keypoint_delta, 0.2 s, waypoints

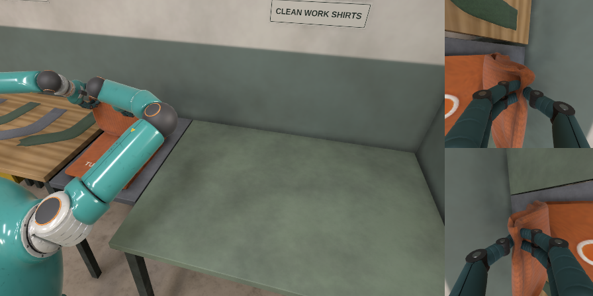R -341 553 1005, 21 67 71, -20 74 -64, 3, tips 0 -12 145, 12 8 145, -12 9 146. L -522 551 1062, 22 66 72, 18 -75 63, 2, tips 0 14 144, 12 -5 145, -12 -6 145. Base. Camera 787, 0 60 80, 100 0 0

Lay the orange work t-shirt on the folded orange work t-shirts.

R498507490498506495499499500t500531480i500479489m500476487 L498508490498506495499499500t500472483i500522488m500522488 B500500500
